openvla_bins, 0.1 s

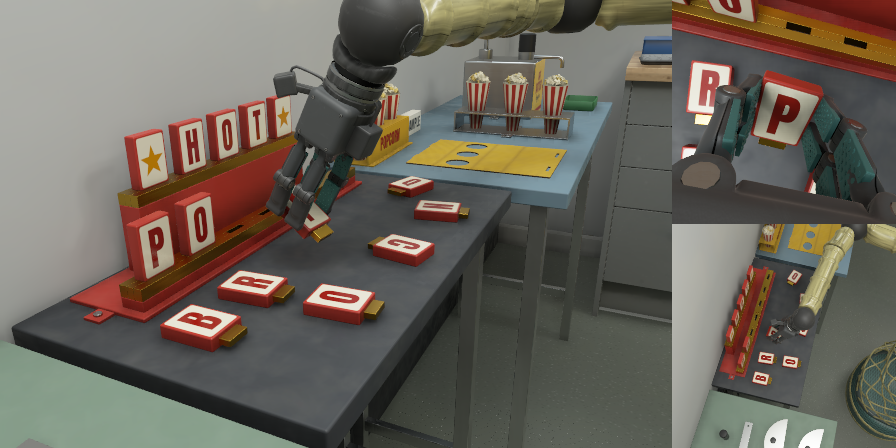R -40 -29 731, -37 76 53, 52 -30 80, 49. Camera 320, -2 -93 -35

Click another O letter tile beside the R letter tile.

122 126 130 135 122 140 89
